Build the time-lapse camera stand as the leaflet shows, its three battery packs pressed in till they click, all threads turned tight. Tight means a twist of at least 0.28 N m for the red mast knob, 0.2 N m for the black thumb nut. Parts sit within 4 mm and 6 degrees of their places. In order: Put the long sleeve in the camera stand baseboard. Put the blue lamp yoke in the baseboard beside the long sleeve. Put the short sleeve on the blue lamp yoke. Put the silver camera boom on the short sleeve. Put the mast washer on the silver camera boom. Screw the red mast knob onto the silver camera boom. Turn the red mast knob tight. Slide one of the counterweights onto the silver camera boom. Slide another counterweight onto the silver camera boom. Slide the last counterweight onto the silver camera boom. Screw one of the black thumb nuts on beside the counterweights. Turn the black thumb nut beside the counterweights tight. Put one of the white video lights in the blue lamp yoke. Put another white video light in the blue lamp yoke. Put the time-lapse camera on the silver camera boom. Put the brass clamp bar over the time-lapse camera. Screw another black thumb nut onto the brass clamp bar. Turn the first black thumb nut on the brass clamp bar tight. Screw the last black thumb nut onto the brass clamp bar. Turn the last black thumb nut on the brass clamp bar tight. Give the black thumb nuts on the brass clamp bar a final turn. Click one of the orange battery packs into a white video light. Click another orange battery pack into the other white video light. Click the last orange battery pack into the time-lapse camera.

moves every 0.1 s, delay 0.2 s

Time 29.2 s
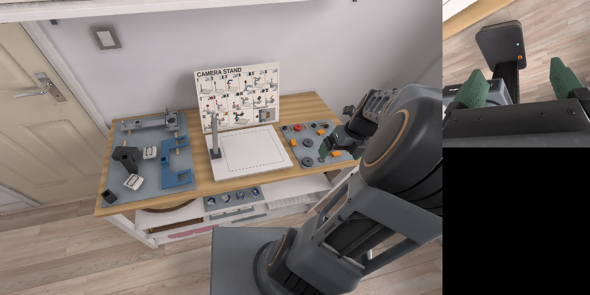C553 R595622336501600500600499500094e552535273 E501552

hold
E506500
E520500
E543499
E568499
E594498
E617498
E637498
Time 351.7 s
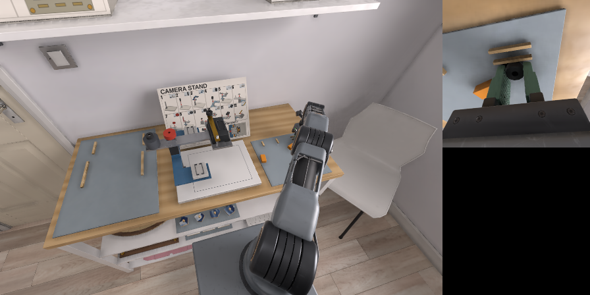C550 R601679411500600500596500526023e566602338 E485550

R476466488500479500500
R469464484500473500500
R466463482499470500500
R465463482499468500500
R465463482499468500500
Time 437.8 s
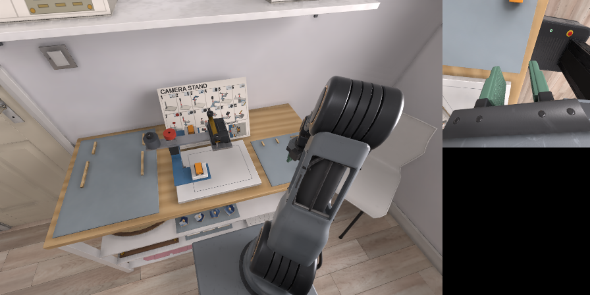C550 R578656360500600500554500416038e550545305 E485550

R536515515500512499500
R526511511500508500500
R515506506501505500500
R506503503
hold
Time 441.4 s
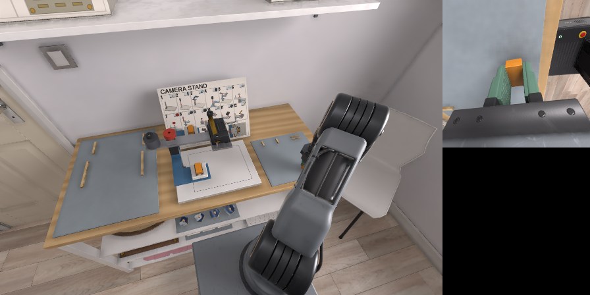C550 R596673368500600500536500407021e565561318 E485550

R462460501500482500500
R461460501499481501500
R462460501499481501500
R462459502500482501500
R461459501500482501500
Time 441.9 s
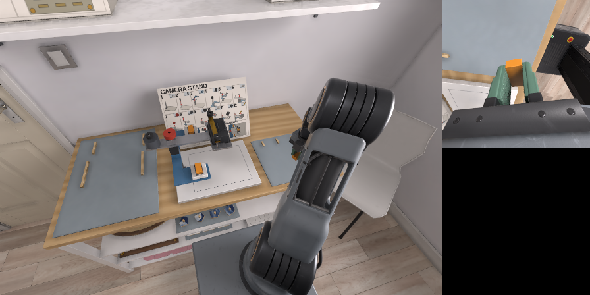C550 R578652368501600500562500421021e551548308 E485550

R461459501500482500500
R462460502500481500500
R461460502499481501500
R461460501499482501500
R461459502500482500500
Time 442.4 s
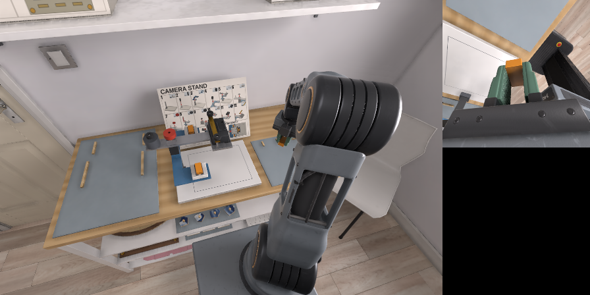C550 R558629369501600501585500447021e540539296 E485550

R461461502500481500500
R459466502500481501500
R455475502500481501500
R451485502500482501500
R447494502500482500500
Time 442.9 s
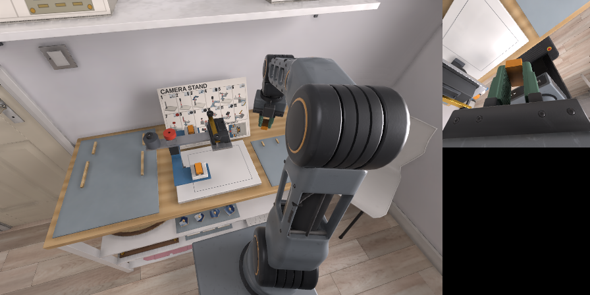C550 R536608370501600500598499479021e533536287 E485550

R446499502500482500500
R449503502500483501500
R457505502500486501500
R471507501500491501500
R484507501500495501500
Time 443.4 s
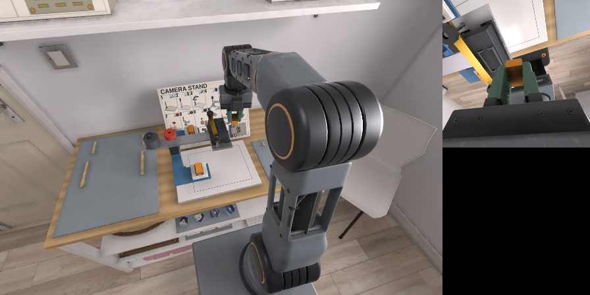C550 R508605370501600501599499512021e528537289 E485550

R494505500
R499502500500499500500
hold
hold
R501503501
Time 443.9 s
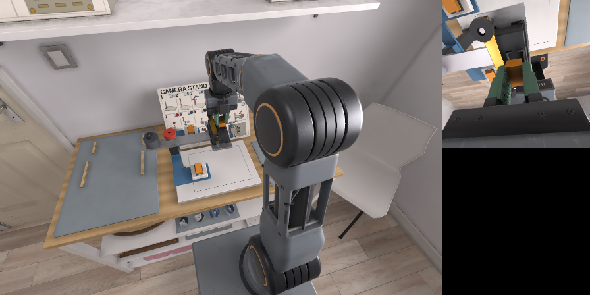C550 R500608370500600501598500522021e525538291 E485550

R501507502
R501510502
R501510501500500499500
R501507500
R501504500
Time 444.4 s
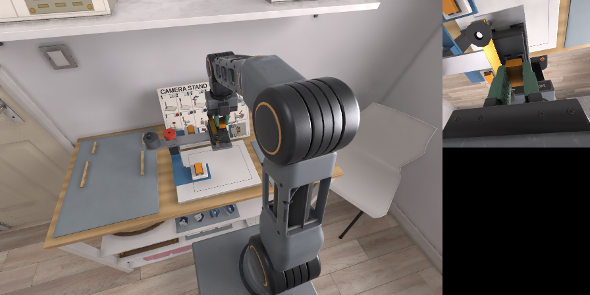C550 R500610371500600500598500522021e525538293 E485550

hold
R501502500
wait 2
R500503500
R500504500
R500506500
R501508500
R501510500
R501512500
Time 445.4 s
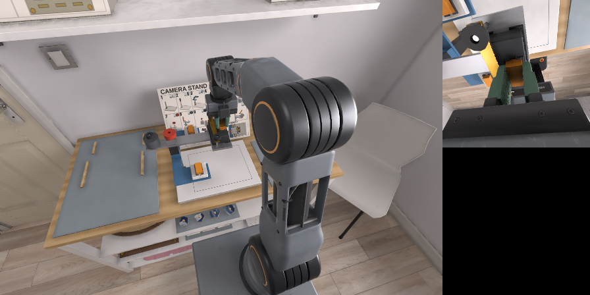C550 R500612371501600501597499522021e525538293 E485550

R501513500
hold
R501513500
hold
hold
hold
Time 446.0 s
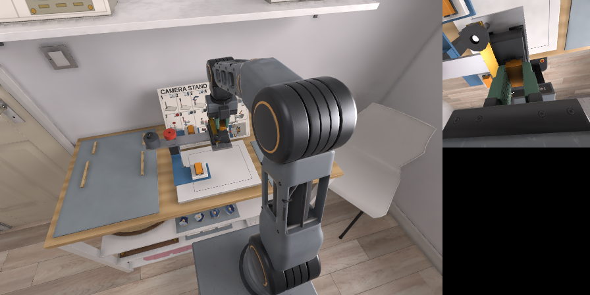C550 R500613372500600502597500522021e525539294 E485550

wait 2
R500511500
R500510500
R501507500
R501504500
R501502500
R501500500
R501499500499500500500
R501499500
R501498500
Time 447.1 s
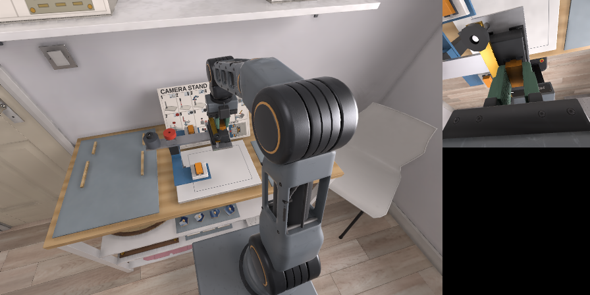C550 R500612371501600502597499523021e525538293 E485550

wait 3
R501499501
R500500501499499500500
R500500502
hold
R500501502
hold
hold
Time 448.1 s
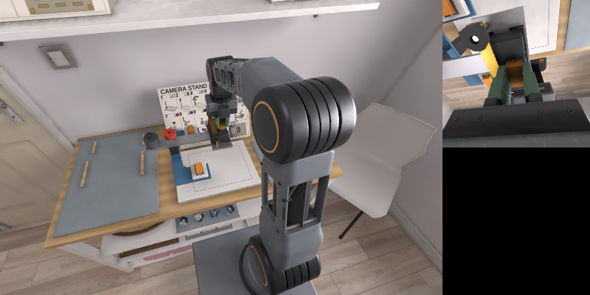C550 R500612372501600501597499523021e525539293 E485550

R501500501499500500500
hold
hold
hold
R500501500
hold
hold
R500500500499500500512
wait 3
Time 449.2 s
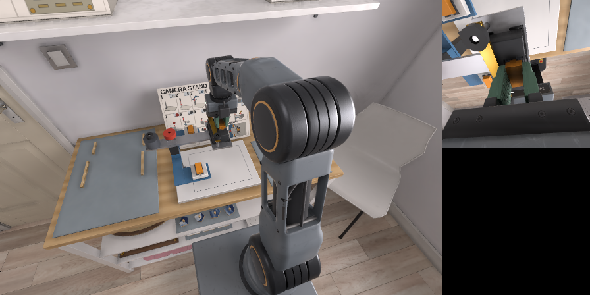C550 R500612372500600501597499524021e525539294 E485550

hold
hold
R500498500
R500494500
R497488500
R492483498500498500500
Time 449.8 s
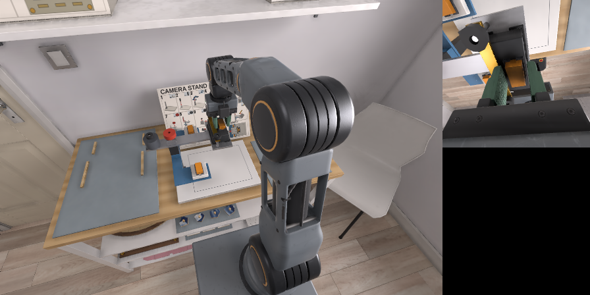C550 R500612372501600500597499524033e525539294 E485550

R483484495500495500500
R471488493500493500500
R461494490500491500500
R455499489500489500500
R453503488500488500500
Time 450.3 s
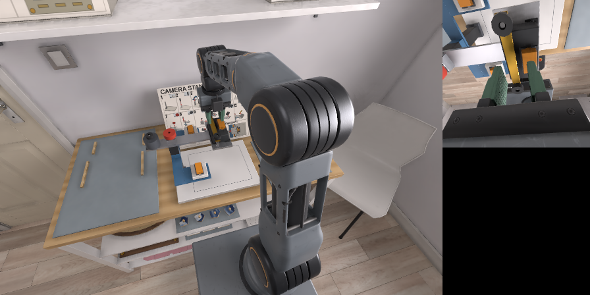C550 R492605370501600500595499530033e523538293 E485550

R453506488499488501500
R455508488499488501500
R458509489500489500500
R465508491500491500500
R476506494500494501500
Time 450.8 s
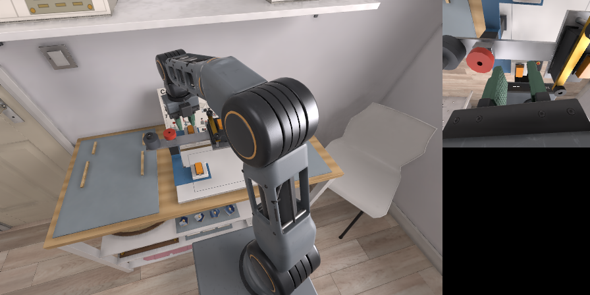C550 R468607363501600500586500550033e515541295 E485550

R488503497500497501500
R496501499
hold
hold
R500499500500500500520
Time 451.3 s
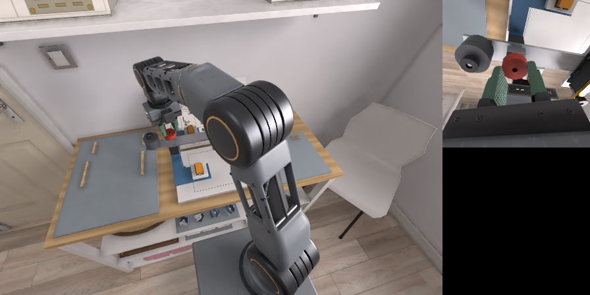C550 R456609360501600500581500558033e509543296 E485550

hold
R500500500
hold
hold
hold
hold
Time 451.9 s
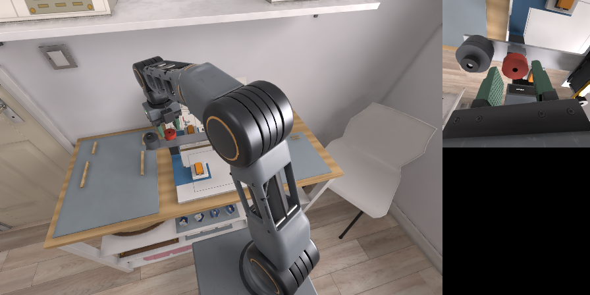C550 R456609360500600500581500558050e509543296 E485550

R500502500
R500505500
R499508500500499501500
R499509500
R500507499
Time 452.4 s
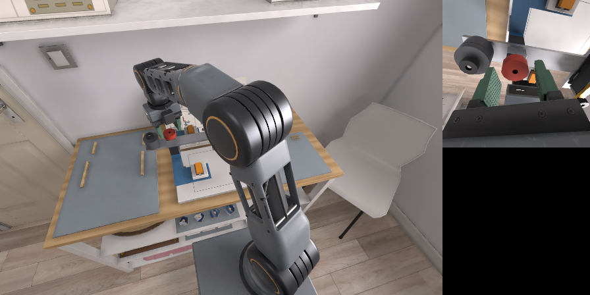C550 R456611360500600500581500559053e509543297 E485550

R500505500
hold
hold
hold
R500500500500500500479
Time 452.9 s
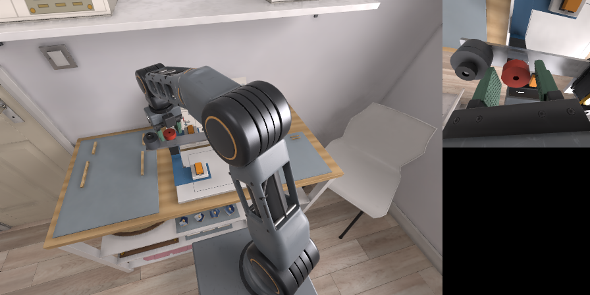C550 R456614360500600500581500559053e509544297 E485550

hold
hold
hold
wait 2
R501500500500503500500
R501500500500517499500
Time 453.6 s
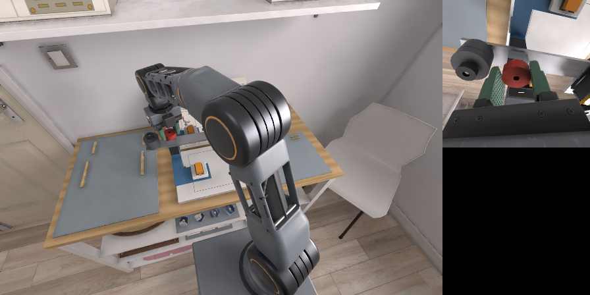C550 R456614360500600500581500559040e509544297 E485550

R501500500500532499500
R500500500500541500500
R500500500500540500500
R500500501500525500500
R500500500
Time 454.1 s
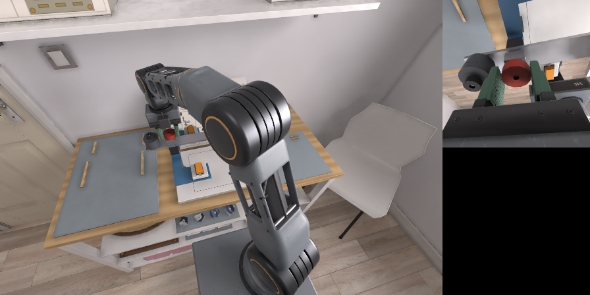C550 R456614360500600500599500516041e509544297 E485550

hold
hold
R500500500500524499492
R500500500500545499500
R500500500500535500490
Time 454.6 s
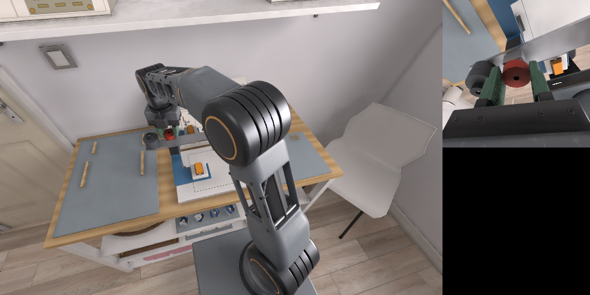C550 R456614360500600500600500499039e509544297 E485550

R500500500500514500490
hold
hold
hold
hold
R500500500500501500511
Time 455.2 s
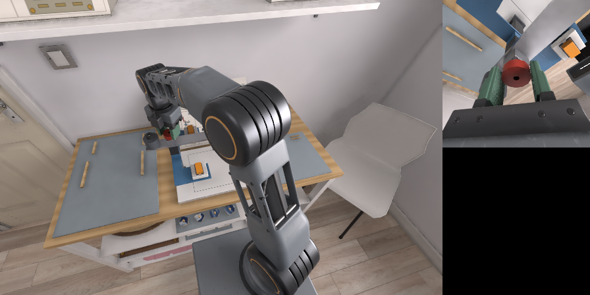C550 R456614360500600500592500460041e509544297 E485550

hold
hold
hold
R500497500
R500492500
R502484499500499500500
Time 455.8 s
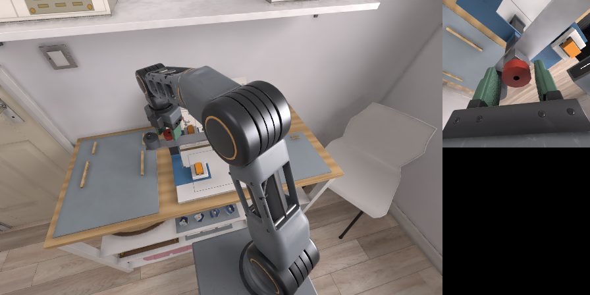C550 R456614360500600500591500459052e509544297 E485550

R505477497500498500500
R514475492500495500500
R525479486500490500500
R536483480500486500500
R542486475500484500500
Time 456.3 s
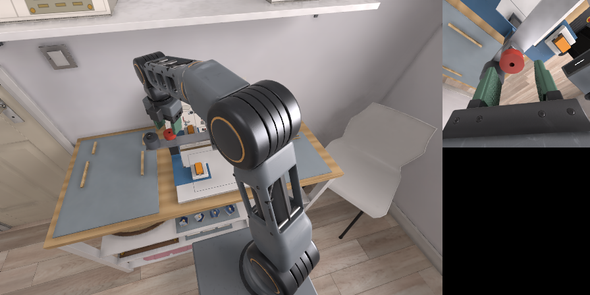C550 R459605359500600500593500463052e512541294 E485550

R545488473500483500500
R546489473500482500500
R547490474499482499500
R547490473499482499500
R545489474500483500500
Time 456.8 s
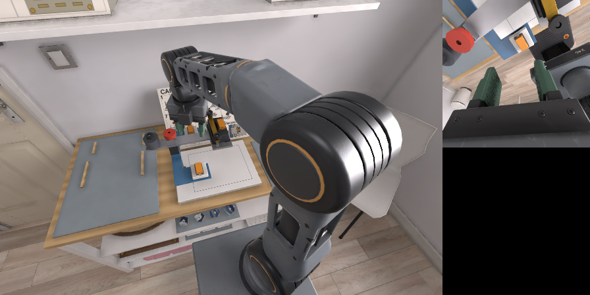C550 R481597346499600501600501492052e528534276 E485550

R543489475500484500500
R536492480500486499500
R525495486499490499500
R514497492499495499500
hold
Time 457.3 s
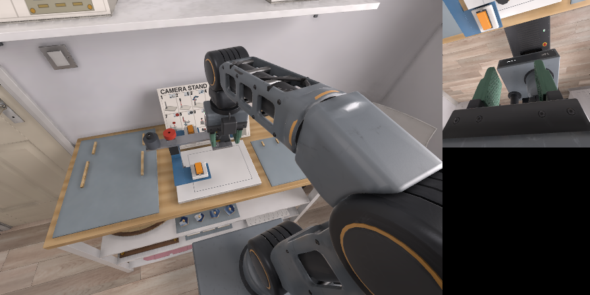C550 R504591333499600501597501522052e538535255 E485550

R501500499
R500500500
hold
hold
hold
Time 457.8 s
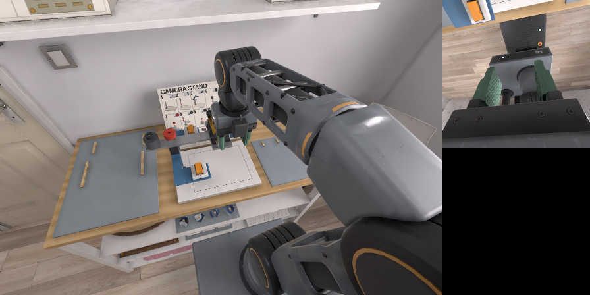C550 R508591331500600500596500527052e539536252 E485550

hold
hold
hold
hold
hold
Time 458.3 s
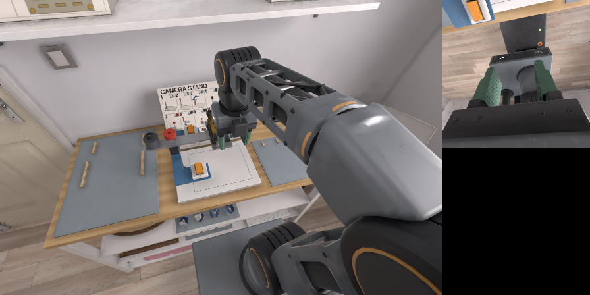C550 R508591331500600500596500527052e539536252 E485550

done
